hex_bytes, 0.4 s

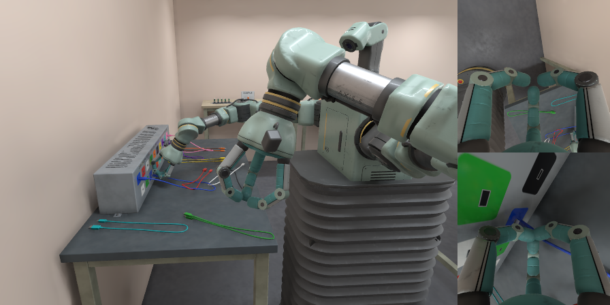R -298 445 1106, -56 83 -2, 83 56 4, 0, tips 0 -5 131, 7 3 132, -6 3 132. L 21 217 420, -35 93 -14, -85 -38 -36, 12, tips 0 14 132, 12 -7 132, -12 -7 133. Base. Camera 487, 0 30 95, 100 2 0

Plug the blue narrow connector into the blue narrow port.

7F17997E4809807800E0E8008008008008008008008008008037FD7FE800800800E928008008008008008008008008007FC8007FE
